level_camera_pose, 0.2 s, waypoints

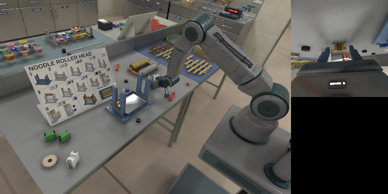R 138 692 976, -34 71 62, -88 0 -48, 64. Base. Camera 717, 8 63 77, 99 -12 0
R534673494466571562412500452064 B500500500

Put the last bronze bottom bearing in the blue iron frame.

R534675494466571561412500452064
